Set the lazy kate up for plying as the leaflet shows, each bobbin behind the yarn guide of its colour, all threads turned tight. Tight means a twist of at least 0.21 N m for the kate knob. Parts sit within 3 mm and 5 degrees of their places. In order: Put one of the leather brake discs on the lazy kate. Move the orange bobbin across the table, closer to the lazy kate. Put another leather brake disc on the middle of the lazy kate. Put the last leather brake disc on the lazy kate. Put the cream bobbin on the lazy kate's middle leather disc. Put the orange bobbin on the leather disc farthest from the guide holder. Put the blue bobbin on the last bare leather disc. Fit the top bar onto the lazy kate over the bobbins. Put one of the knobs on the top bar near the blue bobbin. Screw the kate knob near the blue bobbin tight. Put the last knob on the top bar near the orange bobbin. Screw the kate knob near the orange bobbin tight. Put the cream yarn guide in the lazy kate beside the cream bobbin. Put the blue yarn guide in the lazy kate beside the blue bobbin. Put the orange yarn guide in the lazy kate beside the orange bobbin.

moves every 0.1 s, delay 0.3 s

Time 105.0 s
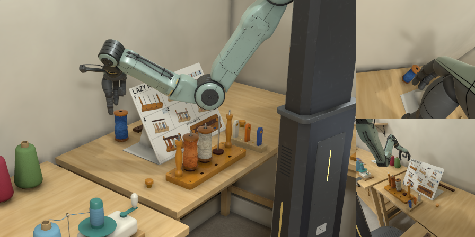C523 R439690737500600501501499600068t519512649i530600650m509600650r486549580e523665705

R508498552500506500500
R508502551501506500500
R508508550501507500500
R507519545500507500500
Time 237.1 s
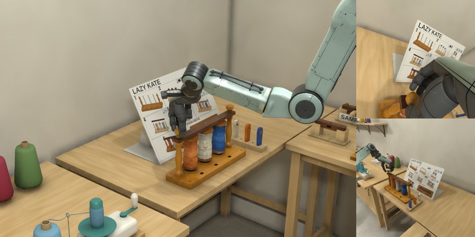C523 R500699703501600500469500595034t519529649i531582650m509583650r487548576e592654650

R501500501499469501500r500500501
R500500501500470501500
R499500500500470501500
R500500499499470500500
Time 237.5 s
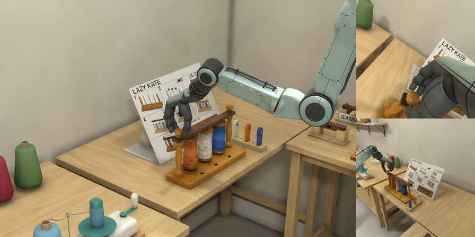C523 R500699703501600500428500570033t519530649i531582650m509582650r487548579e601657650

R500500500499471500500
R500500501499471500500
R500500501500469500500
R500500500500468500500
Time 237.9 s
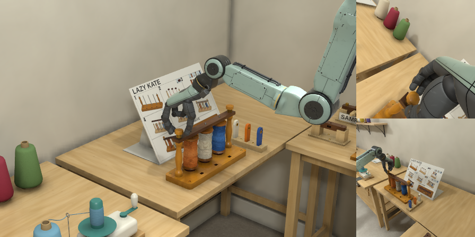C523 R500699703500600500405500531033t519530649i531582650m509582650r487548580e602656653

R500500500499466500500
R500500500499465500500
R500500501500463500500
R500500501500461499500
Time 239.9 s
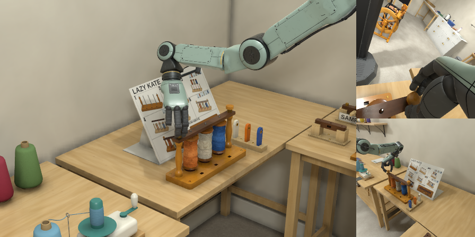C523 R500699703500600500511500401031t519531649i531581650m509581650r487548580e560625685

Rt500500499i500495500m500499500
Rt501509498i500498499m499497498r500500499
Rt502518496i499496498m499495497r500500497
R500500501500501500500t502522495i499494498m499493497r500500496
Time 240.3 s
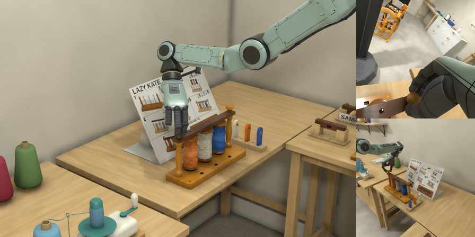C523 R500699703500600500511500401023t519533649i531576650m509576651r487548580e560625685

R500500500500513500500t501518495i499494498m500494498
R500500500501529500500i499493497m500493497r500500496
R501500499501537500500t502518494i499491497m500492497
R501500499500540500500t502520494i498490497m500491497r500500497
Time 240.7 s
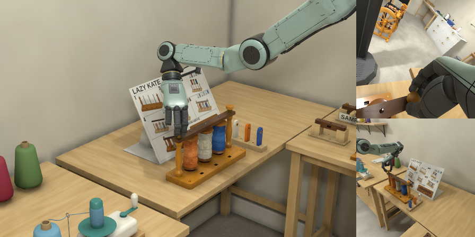C523 R499699703500600500508500400021t520536649i531576650m508576650r487548576e560625685

R500500500500542500500r500501497
R500500500500543500500r500501497
R500500500500543501500r500501497
R500501500500541501500
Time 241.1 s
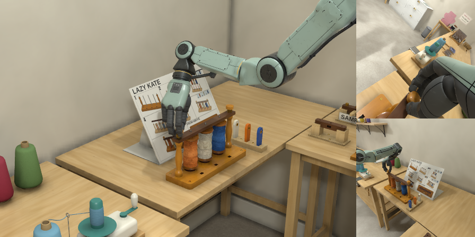C523 R500699703501600500453501411020t519536649i531576650m508576650r487548573e574638680

R500500500500539501500r500501498
R499500500501536500500
R499500500501535500500
R499500500500534500500r500502499
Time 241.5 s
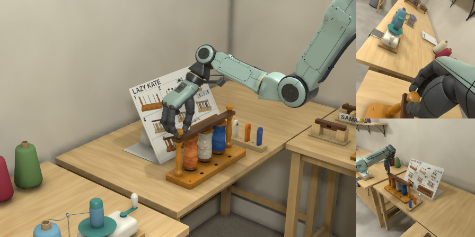C523 R500699703501600499410500457020t519537649i531576650m508576650r487549569e589650668

R499500500500531500500
R499500500501530500500
R500500501501530500500
R500500501500529500500
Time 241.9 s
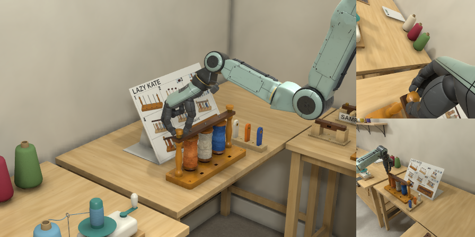C523 R500699703501600499400501508020t520536649i531576650m508576650r487551568e599655658

R500500501500529500500
R500500501500530500500
R500500501500530500500
R500500501500530500500
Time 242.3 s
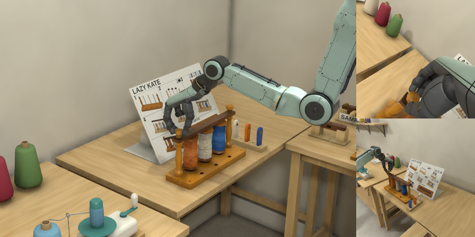C523 R500699703500600499414501550020t520536649i531576650m508576650r487552568e602657652

R500501501500531500500
R499501501500532499500
R500500501500533499500
R500501501500536499500
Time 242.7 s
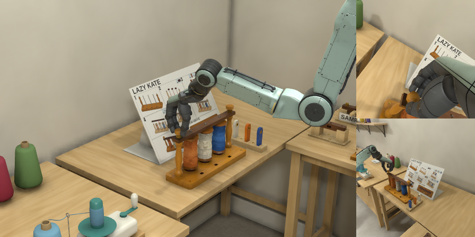C523 R500699703499600499445500584020t520536649i531576650m508575650r487552568e600656650

R500501501500538499500
R500501501500539499500
R500501502499540499500
R500501502499542499500
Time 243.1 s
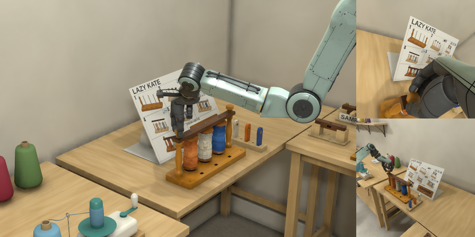C523 R500699703499600500494500600020t520536649i531575650m508575650r487552568e590654650

R501500501499533499500
R501500501499516499500
hold
hold
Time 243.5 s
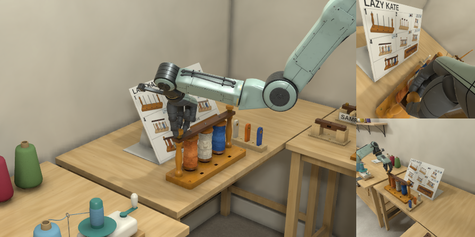C523 R499699703499600501552500586020t519536649i530575650m508576650r487552568e573646653

R501500501499499499500t501516495i499494498m500494497
R501501501499497499500t500505499i500498500m500498500
R501501501500495500500t499500500i500501500m500501500
R501500501500491500500t500499500
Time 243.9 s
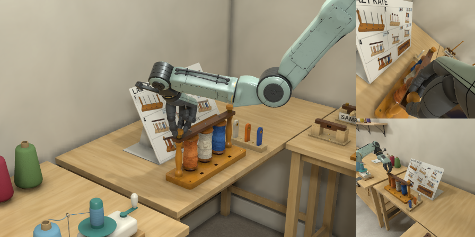C523 R499699703499600500558500581020t519536649i530575650m508575650r487552568e569643654

R501501501499478499500i500501500m500501500
R501501500499465499500i500501500m500501500
R502501499500459500500t500499500i500503500m500503500
R502500500500459501500t500496499i500506500m500505500r500498503
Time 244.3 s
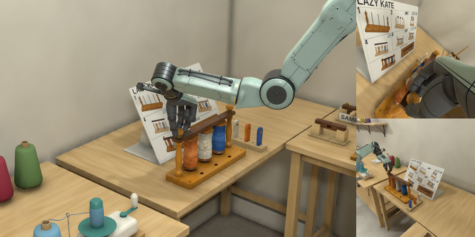C523 R499699703499600500548500588024t519533649i531576650m508577650r487552568e571644653

R501500500500461501500i500505500r500497507
R500501500500463500500r500497508
R500502500500466500500t501500500r500498507
R500501500499468500500r500500505
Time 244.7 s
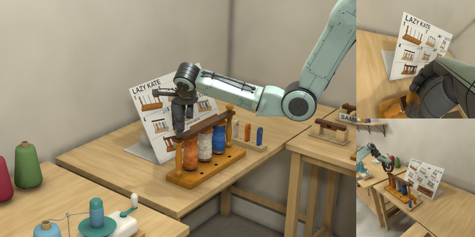C523 R500699703500600500490500600031t519530649i531580650m508581650r487551569e587652650

R501500499499468501500t500501500r500500504
R501500500500469501500
R501501500500470501500
R500500500499470501500
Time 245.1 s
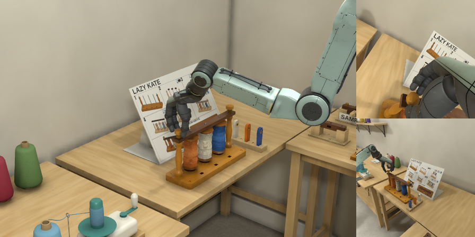C523 R499699703501600500443501582034t520529649i531582650m508582650r487548578e598656650

R500500500499470500500
R500500500500470500500
R500500500500470500500
R500500500499470500500
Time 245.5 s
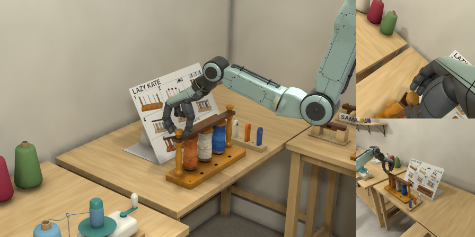C523 R500699703500600500412500547033t519530648i531582650m508582650r487548580e603657651

R500500500499469500500
R500500501499468500500
R500501500499466500500
R500500500500464500500
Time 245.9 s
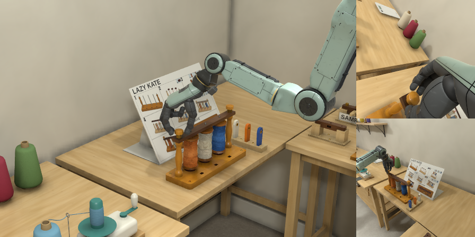C523 R500699703500600500400500503033t519530648i531582650m508582650r487548580e600655657

R500500500500462499500
R500500500500460499500
R500500500499458499500
R500500500499458499500
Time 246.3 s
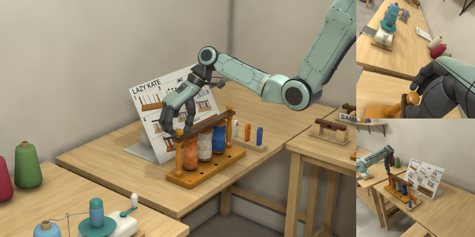C523 R500699703500600501412500452033t519530648i531582650m508582650r487548580e591651666

R500499500500458499500
R500499500500460499500
R500499500500461499500
R501499499500466499500
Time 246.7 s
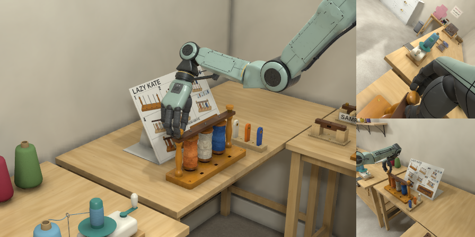C523 R499700703500600500458500409033t519530648i531582650m508582650r487548580e577641678

R501499499500481499500
hold
hold
hold
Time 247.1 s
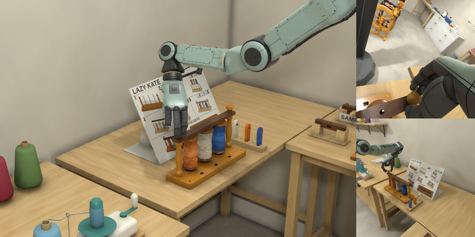C523 R500699703500600500510500400033t519530648i531582650m508582650r487548580e561627684

Rt500502500i500498500m500497500
Rt500504500i500496500m500495500
Rt500504500i500496500m500495500
Rt500504500i500496500m500495500
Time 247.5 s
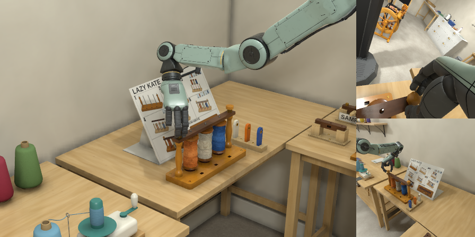C523 R500699703500600500511500401033t519530648i531582650m508582650r487548580e560625685

Rt500504500i500496500m500494500
Rt500499500i500496500m500499499
Ri500496500m500500499
Rt500503500i500499500m500497499
Rt501511498i499497499m500493498r500500498
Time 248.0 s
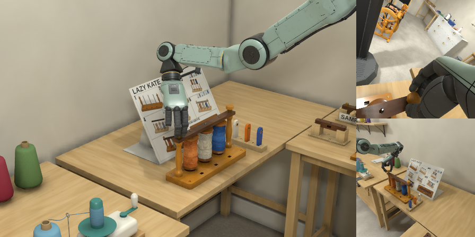C523 R500699703500600500511500401024t519534649i531576650m508576651r487548580e560625685

Rt501516496i499495498m499491497r500500496
R500500501500505500500t501514496i499494498
R500500501500519500500i499494498m499491497r500500496
R500500500500532500500t501513497i499493498r500500497
R500500500501538500500t501515496i499492498m500490497r500500497
R500500501501541500500t501518495i499491497m500489496r500501497
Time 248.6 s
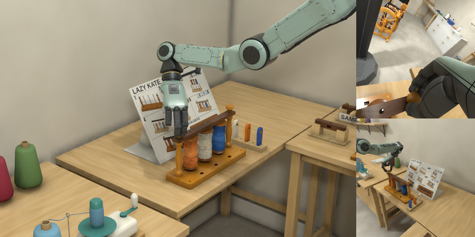C523 R500699703500600500508500400021t519535648i531575650m508575650r487548576e561626685

R500500501500542501500r500501497
R500500501500542501500i498491497r500501497
R500500501500542501500t502519495r500501497
R500500500501541501500
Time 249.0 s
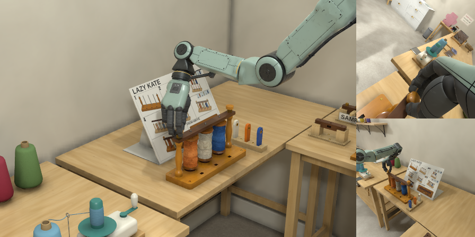C523 R500699703501600500455501411020t519535649i531575650m508575650r487549573e575639679

R500500500501538500500
R500500501500535500500r500502498
R500500501500534500500
R500500500500533500500
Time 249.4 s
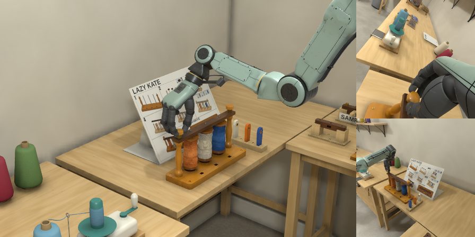C523 R500699703501600500411500455020t520536649i531575650m508575650r487550569e590650667

R500500500501531501500
R500500500501530500500
R500500501500529500500
R500500501500529500500t500519494
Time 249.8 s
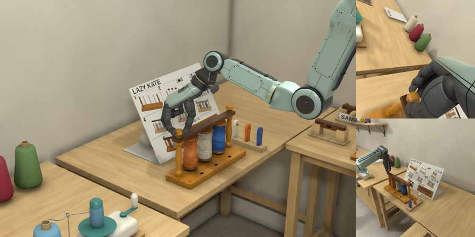C523 R500699703501600499400501506020t520535649i531575650m508575650r487552567e599655657

R500500501500530500500
R500500501500530500500
R500500501500530500500
R500500500501530500500
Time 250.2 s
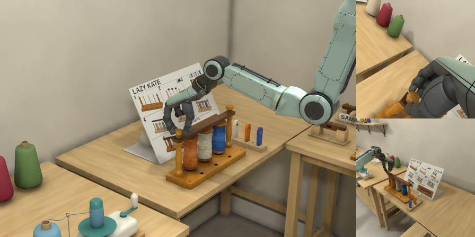C523 R500699703500600499413501549020t520535649i531575650m508574650r487552567e602657652

R500500500501531500500
R500500501500532500500
R500500501500534499500
R500500501500536499500
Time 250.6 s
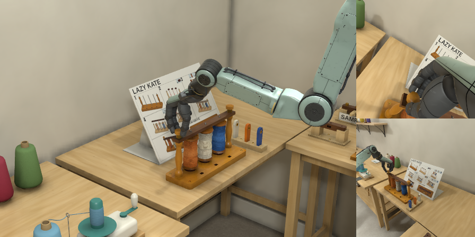C523 R500699703500600500443500582020t520535649i531574650m508574650r487552567e600656650

R500500501499538500500
R501500501499539500500
R501500500500541499500
R500500500500541499500
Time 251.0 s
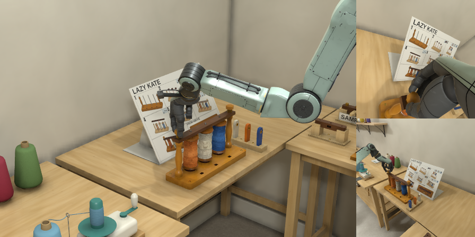C523 R499700703500600500492500600020t519535649i531574649m508574650r487552567e589653650

R500500501499527499500
R501499501499510499500
hold
R501500500500500500500i499493498
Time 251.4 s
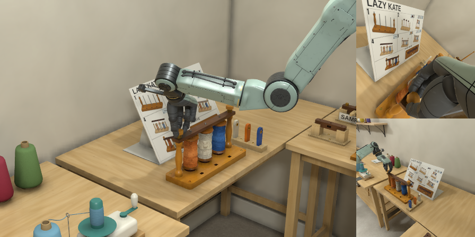C523 R499700703499600501551500586020t519535649i531574649m508574650r487552567e572645653

hold
hold
R501500500499498500500t501517495i499494498m500491496
R501500500499497500500t500507498i499497499m500496498
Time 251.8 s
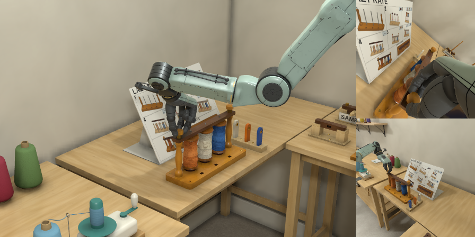C523 R499700703500600500559500581020t519535649i531574649m508574650r487552567e568643654

R501500500500495501500t500499500i500501500m499500500
R501500500500491501500m500501500
R500500500500478500500i500501500m500501500
R500500500500465500500t499500500i500501500m500502500
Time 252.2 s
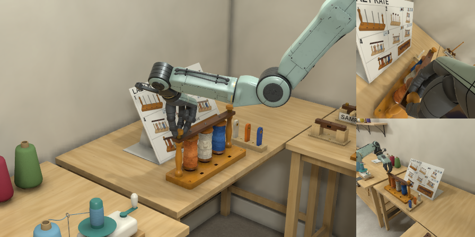C523 R500700703500600500557500582021t519534649i531574650m508574650r487552567e569643654

R501500500500460500500t499498500i500502500m500502500
R501500500500460500500t500495500i500506500m500507500r500499502
R500500500500461501500r500497507
R500500500500463501500t501498500m500504500r500497509
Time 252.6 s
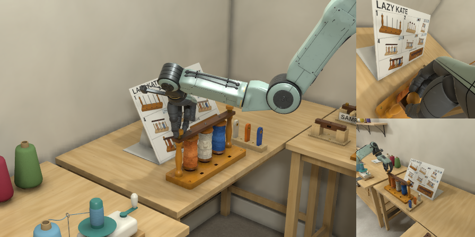C523 R499700703500600500528500596024t519533649i531576650m508576650r487552567e578649652

R500500500500465501500t501501500r500497508
R500500500500467501500r500499506
R500500500500469501500
R500500500500470501500t500501500
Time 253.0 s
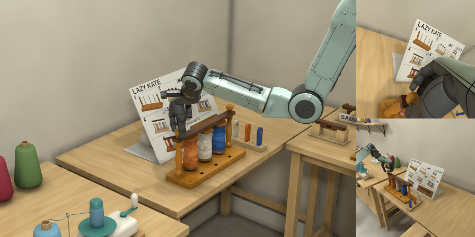C523 R500699703501600500470501595035t519528649i531582650m508583650r487549573e594655650

R500500501500470501500r500500501
R500500501499470501500
R500500500499470500500
R500500500500470500500
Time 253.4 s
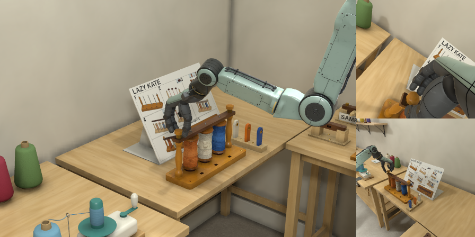C523 R500699703501600500429500571033t520530649i531582650m508583650r487548579e601657650

R500500500500470500500
R500500500499470500500
R500500500499469500500
R500500501499467500500
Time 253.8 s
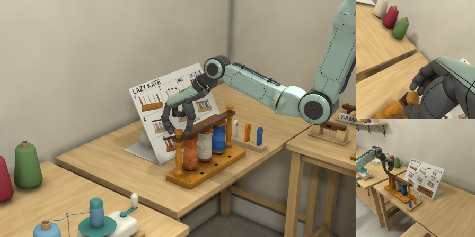C523 R500700703501600500405501532033t520530649i531582650m508583650r487548579e602656653

R500500501499466500500
R500500501500465500500
R500500500500462500500
R500500500500460499500
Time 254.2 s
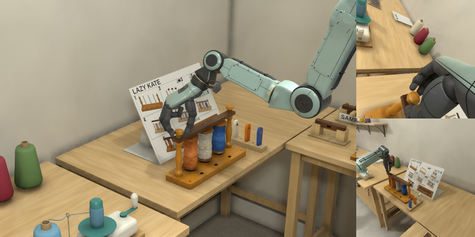C523 R500700703500600500401500484033t520530649i531582650m508583650r487548579e596654661

R500500500500459499500
R499499500499458499500
R500499500499458499500
R500499500500459499500
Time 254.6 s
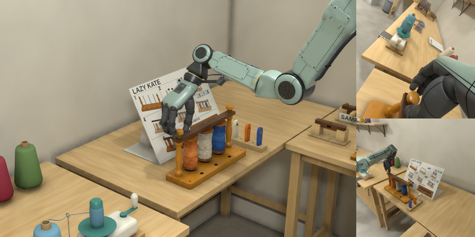C523 R500700703500600501426500433033t520530649i531582650m508583650r487548579e585647672

R500500500500461499500
R500499499500467499500
R500499499500481499500
hold
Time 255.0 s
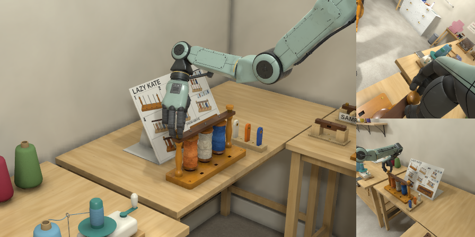C523 R500700703499600500480500402033t520530649i531582650m508583650r487548579e569634682

R501499500
hold
hold
Rt500503500i500498501m500497500
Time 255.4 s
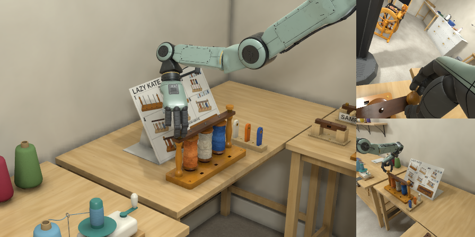C523 R499700703500600500511500401033t520530649i531582650m508583650r487548579e560625685

Rt500506500i500496501m500494500
Ri500495500
Rt500505500i500493500m500494500
Rt500500499i500493499m500494499
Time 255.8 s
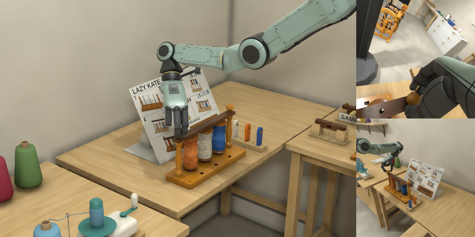C523 R500699703500600500511500401032t520531649i531582650m508582650r487548579e560625685

Ri500493499m500499499
Rt500507498i499497499m500497498
R500500501t501516496i498496498m500494497r500501497
Rt502520495i498494497m500493497r500500496
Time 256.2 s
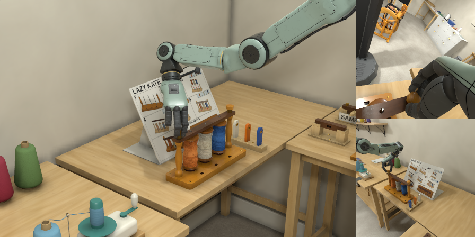C523 R500699703500600500511500401023t519534649i531575651m508576651r487548579e560625685

Rt502516496i499494498m500494498
R500500500501505500500i499493498m500493498r500500497
R500500500501519500500t501514497r500500497
R500500500500532500500r500500497
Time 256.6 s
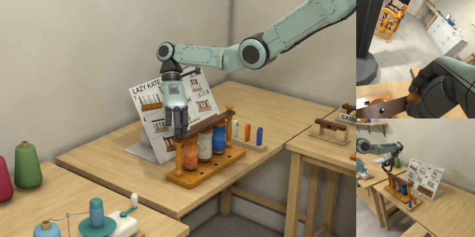C523 R500700703500600500511500401021t519535648i531575650m508576650r487549577e560625685

R500500500500537501500t501515496i498492498m500492497r500501497
R500500500500541501500t502517495i498491498m500491497r500501497
R500501500500543500500t502519494i498490497m500490496r500501497
R500501500500542500500r500501497
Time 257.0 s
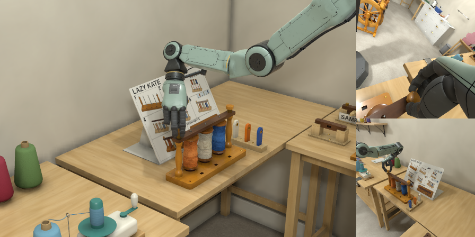C523 R500699703501600501484501401020t519536649i531575650m508576650r487548573e567632683

R500500500500541501500
R500500500501540501500r500501498
R500500500501538500500
R500500500500535500500
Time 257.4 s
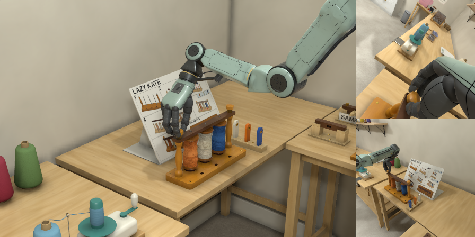C523 R500699703501600500429501429020t519536649i531575650m508576650r487550569e583645673

R500500501500534501500
R500500501501533500500
R500500501501531500500
R499500501500530500500
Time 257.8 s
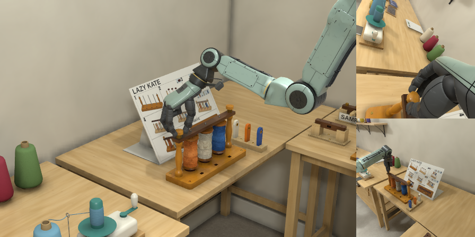C523 R500699703501600500402501480020t519536649i531575650m508576650r487551568e595653662

R499500501500529500500
R500500501500529500500
R500500501501530500500
R500500501501530500500
